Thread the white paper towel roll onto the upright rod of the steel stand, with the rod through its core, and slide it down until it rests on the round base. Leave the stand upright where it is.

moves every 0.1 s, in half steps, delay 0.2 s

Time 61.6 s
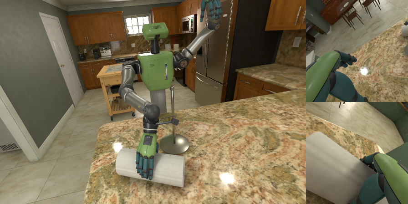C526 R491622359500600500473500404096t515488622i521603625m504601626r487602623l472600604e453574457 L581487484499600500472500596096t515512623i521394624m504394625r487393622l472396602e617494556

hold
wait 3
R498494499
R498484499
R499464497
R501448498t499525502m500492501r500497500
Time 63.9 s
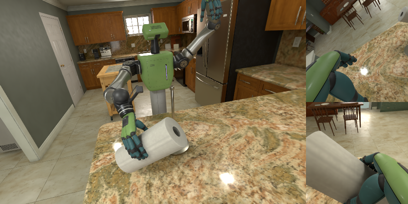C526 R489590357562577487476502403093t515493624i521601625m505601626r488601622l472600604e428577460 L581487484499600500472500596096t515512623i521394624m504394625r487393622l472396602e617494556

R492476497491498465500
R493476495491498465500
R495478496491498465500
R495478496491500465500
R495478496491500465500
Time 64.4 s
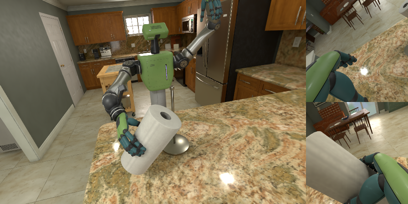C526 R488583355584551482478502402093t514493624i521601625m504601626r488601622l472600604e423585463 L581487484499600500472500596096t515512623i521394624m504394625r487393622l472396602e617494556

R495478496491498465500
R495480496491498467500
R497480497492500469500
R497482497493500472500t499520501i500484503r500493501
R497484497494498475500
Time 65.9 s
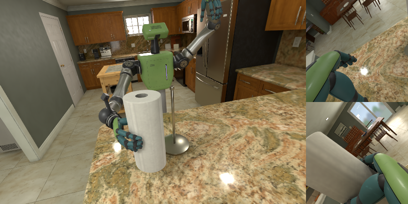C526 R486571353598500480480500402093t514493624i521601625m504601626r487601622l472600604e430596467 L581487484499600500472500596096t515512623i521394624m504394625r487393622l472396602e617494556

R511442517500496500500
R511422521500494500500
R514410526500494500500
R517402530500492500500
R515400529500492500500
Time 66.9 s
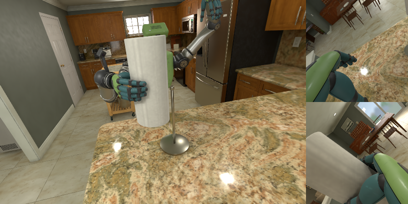C526 R493528366600500490490500400093t514493624i521601625m504600626r487600622l472600604e425580462 L581487484499600500472500596096t515512623i521394624m504394625r487393622l472396602e617494556

R534426559500492500500
R542446573500494500500t500520501r500491502
R546466583500494500500
R549484588500492500500
R548496585500492500500m500489501r500493501
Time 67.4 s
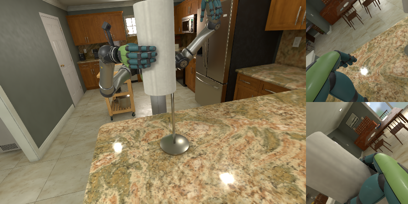C526 R502509382600500497497501400093t515493624i521601625m504600626r487600623l472600604e424570460 L581487484499600500472500596096t515512623i521394624m504394625r487393622l472396602e617494556

R543500575500494500500
R534500559500494500500
R525500543
R516500527500496500500
R508500513
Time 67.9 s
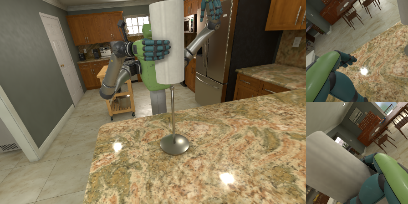C526 R513507402600500502502501400093t516493624i520601625m504600626r487600623l472600604e422573461 L581487484499600500472500596096t515512623i521394624m504394625r487393622l472396602e617494556

hold
Rt497520501i500485503
hold
R500500500
R500512500498500499500e490504505
R498524499496500501500e487514508
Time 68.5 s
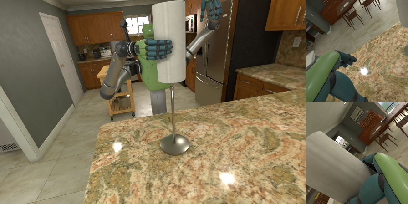C526 R515507405600500503503501400093t515493624i520601625m504600626r487600623l472600604e423574461 L581487484499600500472500596096t515512623i521394624m504394625r487393622l472396602e617494556

R496532499
R498536499
R500538500
R500542500
R500550500
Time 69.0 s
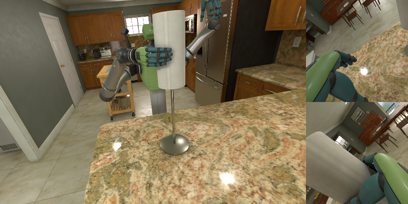C526 R515515404600500503503499400093t515492624i520601625m504600626r487600623l472600604e420578463 L581487484499600500472500596096t515512623i521394624m504394625r487393622l472396602e617494556

R500566500
R500578500
R500588500
R500590500e480548531
R500590500e480542531
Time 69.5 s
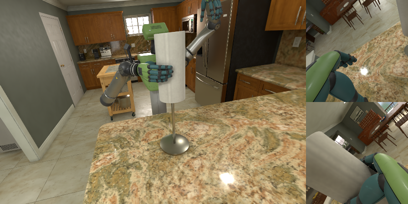C526 R514533404600500503503499400093t515492624i520601625m504600626r487600623l472600604e417589467 L581487484499600500472500596096t515512623i521394624m504394625r487393622l472396602e617494556

R500590500
R502592501
R502590501
R500590500
R498590499
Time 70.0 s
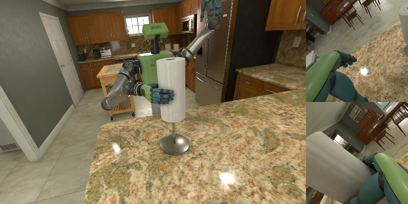C526 R515558404600500503503499400093t515492624i520601625m504600626r487600623l472600604e412601476 L581487484499600500472500596096t515512623i521394624m504394625r487393622l472396602e617494556

R500588500
R500592500e487520525
R500588500e486514521
R498576499
R500562500
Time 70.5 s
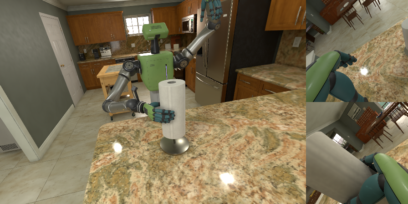C526 R515583404600500503503499400093t515492624i520601625m504600626r487600623l472600604e409610484 L581487484499600500472500596096t515512623i521394624m504394625r487393622l472396602e617494556

R501544498
R500532500
R500524500
R500522500
R500512500
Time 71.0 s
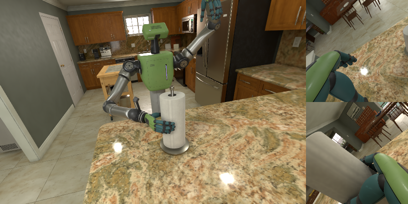C526 R514596404600500503503499400093t515492624i520601625m504600626r487600623l472600604e409613488 L581487484499600500472500596096t515512623i521394624m504394625r487393622l472396602e617494556

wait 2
Rt496515502i500489503m501492501r501495501
Rt499505501i500496501m500497500r500498500
Rt500499500i499500500m500501500r500501500
Ri499500500r499502500l500502499
Rt500501501i500501500m500503500r500503500l500503498
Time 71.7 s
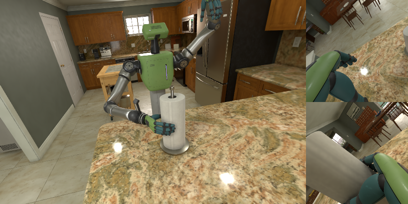C526 R514598404600500503503499400096t516490623i521603625m504600627r487599623l472600604e410614489 L581487484499600500472500596096t515512623i521394624m504394625r487393622l472396602e617494556

Ri500501500m500503500r500503500l500504498
Rt499498499i500504498m500506498r500506498l500507496
Rt498492496i500511494m500512494r500512494l500512491
Rt497486492i500517488m500513492r500516491l499515488
Rt499483489i500516489m500518488r501515491l498516485
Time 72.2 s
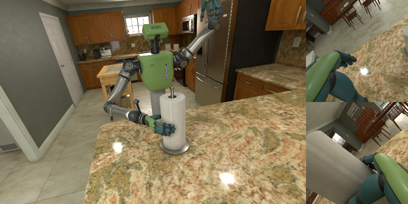C526 R514599404600500503503499400096t518486622i521606624m504604626r487604622l471605602e409614489 L581487484499600500472500596096t515512623i521394624m504394625r487393622l472396602e617494556

Rt498490493m500511493
Rt499496496m500507495r500506495
R498500499t500497497i500503498m500504497r500506495l499503496
R487500500t501495494i500506495m500507494r500508493
R470500500
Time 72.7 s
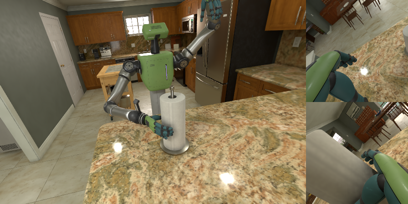C526 R515599404600500503503499400096t514469612i521624612m504624614r488622612l470623586e409614489 L581487484499600500472500596096t515512623i521394624m504394625r487393622l472396602e617494556

R449498499
R430494498t500499499
R418486498
R410478497e456488529
R413474498e458482523
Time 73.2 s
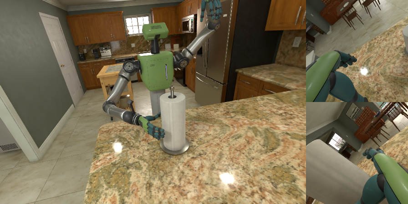C526 R504598404600500503503499400096t515464606i521630607m504631608r488630605l470623586e405615493 L581487484499600500472500596096t515512623i521394624m504394625r487393622l472396602e617494556

R424472498500500500500e465484519
R448480498e478490513
R465484498e487494508
R483494500
hold
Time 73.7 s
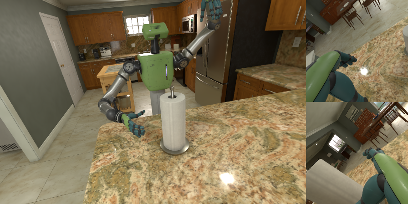C526 R483592404600501503503499400096t515464606i521630607m504631608r488630605l470623586e395612499 L581487484499600500472500596096t515512623i521394624m504394625r487393622l472396602e617494556

hold
hold
hold
hold
hold
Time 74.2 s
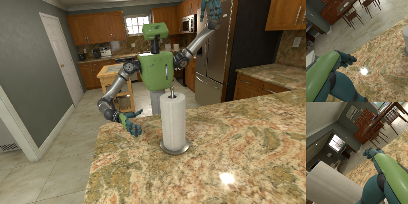C526 R481591404600500503503499400096t515464606i521630607m504631608r488630605l470623586e394611500 L581487484499600500472500596096t515512623i521394624m504394625r487393622l472396602e617494556

hold
hold
hold
hold
hold
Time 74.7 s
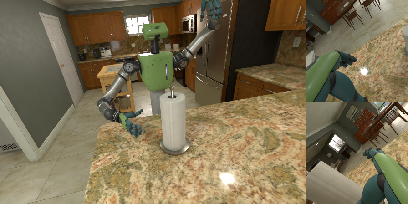C526 R481591404600500503503499400096t515464606i521630607m504631608r488630605l470623586e394612500 L581487484499600500472500596096t515512623i521394624m504394625r487393622l472396602e617494556

done
